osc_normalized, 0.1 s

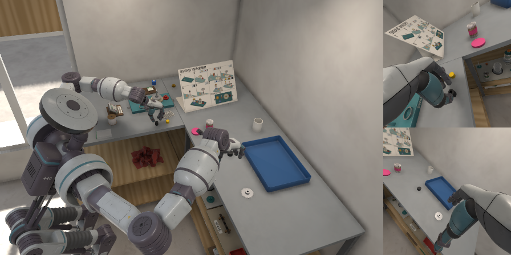R 662 -495 315, 0 0 -100, 100 0 0, 119, tips 21 -14 152, 30 130 154, 6 130 155. L 739 214 55, 0 0 -100, -100 -1 0, 25, tips 21 -35 153, 33 -81 155, 9 -81 154. Base. Camera -129 -1147 1387, 49 57 -66, 78 -63 4

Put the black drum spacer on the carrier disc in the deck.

[0.000, 0.000, 0.000, 0.000, 0.000, 0.000, -1.00, 0.000, 0.000, 0.000, 0.000, 0.000, 0.000, 0.000, 0.000, 0.000, 0.000, 0.000, 0.000, 0.000, 0.000, 0.000, 0.58, 0.000, 0.000, 0.000, 0.000, 0.000, 0.000, 0.000, 0.000, 0.000, 0.000, 0.000, 0.000]
